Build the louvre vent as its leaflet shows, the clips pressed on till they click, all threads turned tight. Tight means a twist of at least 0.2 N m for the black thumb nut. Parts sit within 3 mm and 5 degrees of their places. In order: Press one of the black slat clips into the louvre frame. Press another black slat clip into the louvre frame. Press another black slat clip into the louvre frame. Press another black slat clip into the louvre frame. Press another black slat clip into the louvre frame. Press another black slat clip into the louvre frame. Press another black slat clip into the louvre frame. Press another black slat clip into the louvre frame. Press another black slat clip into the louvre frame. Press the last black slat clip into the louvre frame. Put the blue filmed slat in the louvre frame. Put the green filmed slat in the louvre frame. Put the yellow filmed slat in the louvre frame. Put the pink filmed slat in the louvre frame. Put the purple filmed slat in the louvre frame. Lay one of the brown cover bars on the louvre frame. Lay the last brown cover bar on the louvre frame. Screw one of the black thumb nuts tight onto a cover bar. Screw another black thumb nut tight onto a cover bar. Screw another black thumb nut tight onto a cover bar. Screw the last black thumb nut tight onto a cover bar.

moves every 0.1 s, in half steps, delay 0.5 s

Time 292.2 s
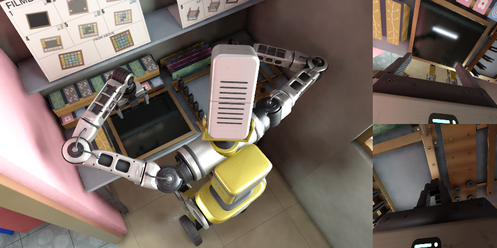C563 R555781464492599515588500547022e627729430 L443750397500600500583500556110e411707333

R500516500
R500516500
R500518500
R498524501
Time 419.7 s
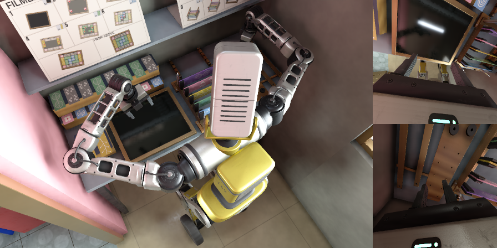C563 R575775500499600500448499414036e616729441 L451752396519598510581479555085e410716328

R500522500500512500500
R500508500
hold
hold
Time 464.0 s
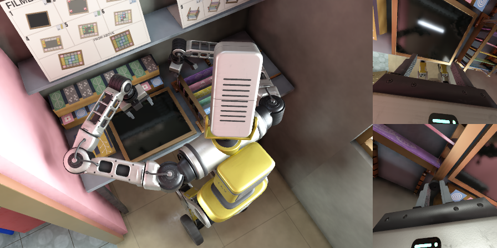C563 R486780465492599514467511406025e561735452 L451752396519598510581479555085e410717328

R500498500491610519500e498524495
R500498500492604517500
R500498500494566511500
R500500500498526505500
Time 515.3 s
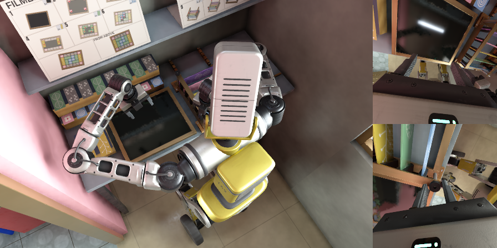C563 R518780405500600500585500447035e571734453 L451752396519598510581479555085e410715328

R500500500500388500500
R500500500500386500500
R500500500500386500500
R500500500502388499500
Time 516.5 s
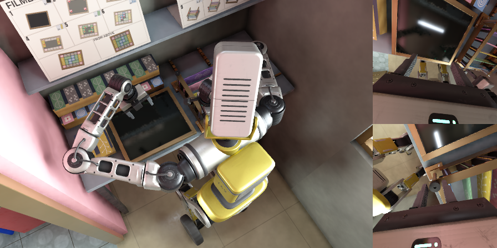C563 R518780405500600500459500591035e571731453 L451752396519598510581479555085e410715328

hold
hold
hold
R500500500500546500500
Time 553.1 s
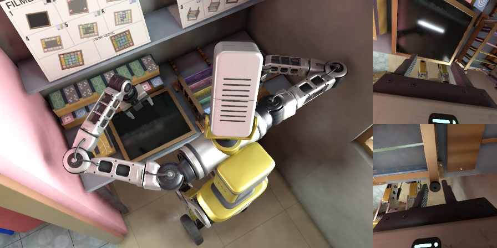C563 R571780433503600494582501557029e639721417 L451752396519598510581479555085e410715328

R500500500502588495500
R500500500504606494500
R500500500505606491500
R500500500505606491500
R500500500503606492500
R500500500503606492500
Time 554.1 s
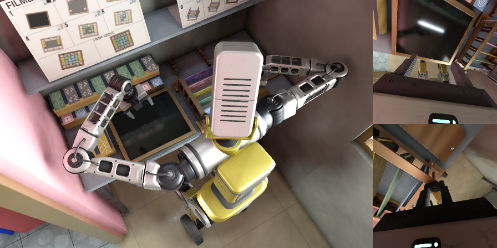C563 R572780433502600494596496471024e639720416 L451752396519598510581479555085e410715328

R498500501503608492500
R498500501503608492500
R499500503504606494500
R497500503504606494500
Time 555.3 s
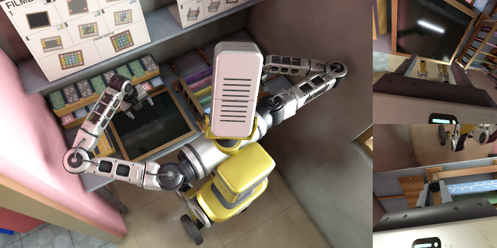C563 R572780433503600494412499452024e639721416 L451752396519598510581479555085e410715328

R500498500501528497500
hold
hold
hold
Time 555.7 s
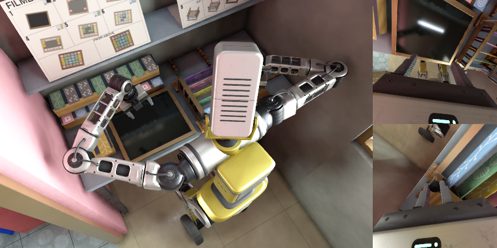C563 R571780433503600494404504527026e639720417 L451752396519598510581479555085e410715328

hold
hold
hold
R500498500501530497500
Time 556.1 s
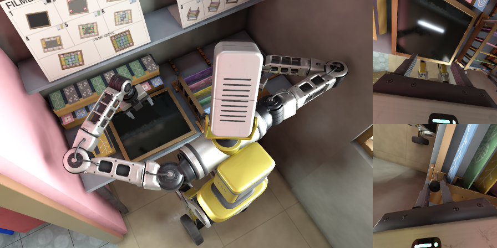C563 R572780433503600494416505554026e639720417 L451752396519598510581479555085e410715328

R500498500503554497500
R500498500501542497500e499508503
R500498500499516498500
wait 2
R500498500501528497500
R500498500500554496500
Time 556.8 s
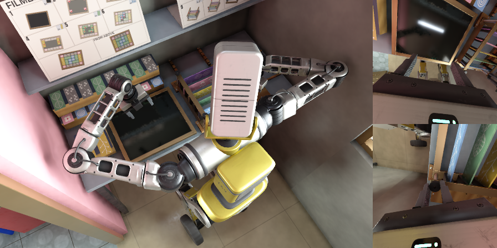C563 R572780433503600495424506565026e639720416 L451752396519598510581479555085e410715328

R500498500500544496500
hold
hold
hold
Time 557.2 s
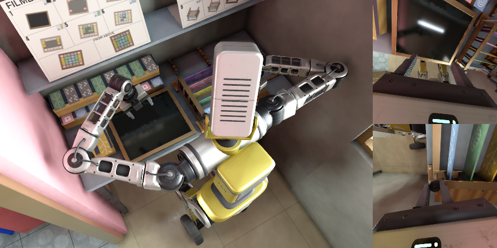C563 R572780433503600495433506574025e639721416 L451752396519598510581479555085e410715328

R500498500500504500514
hold
hold
hold
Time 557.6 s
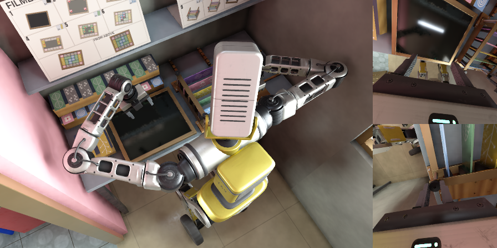C563 R572780433503600495453506588025e639721417 L451752396519598510581479555085e410715328

hold
hold
hold
hold
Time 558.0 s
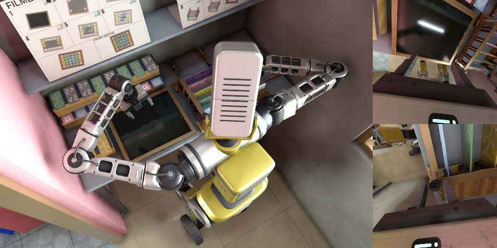C563 R572780433503600495455506589039e639721416 L451752396519598510581479555085e410715328

R500502500
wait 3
R502484504
R506466508500502500500
R517450523502506499500
R526440539503508501500
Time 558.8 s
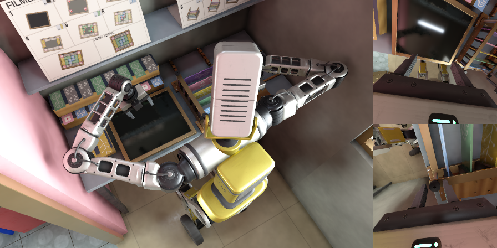C563 R572780433503600495455506589039e639721417 L451752396519598510581479555085e410716328

R536438552503510503500
R541442558505512502500
R541448558505512502500
R538456556505512502500
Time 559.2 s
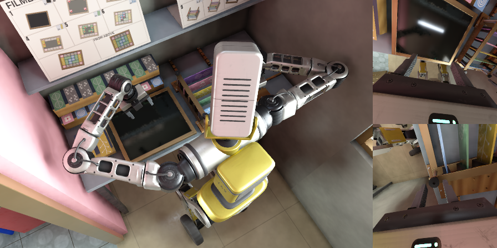C563 R572777434503600495456506589039e639721416 L451752396519598510581479555085e410715328

R527466543503510501500
R519478529502506499500
R508490514502502499500
hold
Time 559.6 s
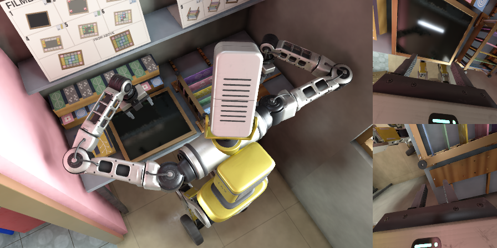C563 R580763446501600498463502593039e641720412 L451752396519598510581479555085e410716328

R500500500
hold
hold
hold
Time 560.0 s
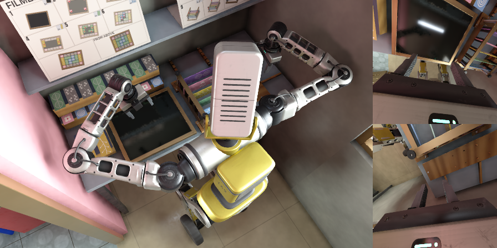C563 R586756454500600500469500595039e641720412 L451752396519598510581479555085e410716328

hold
hold
hold
hold
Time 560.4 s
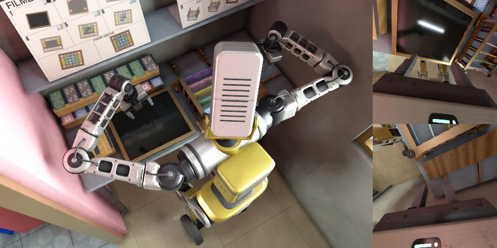C563 R586756454500600500469500595039e641720412 L451752396519598510581479555085e410715328

hold
hold
hold
hold
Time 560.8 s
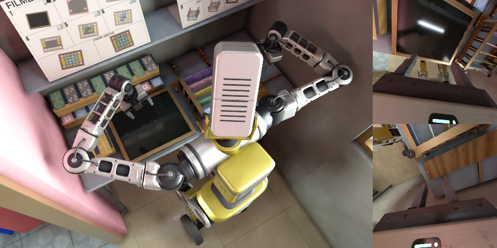C563 R586756454500600500469500595039e642720412 L451752396519598510581479555085e410715328

done
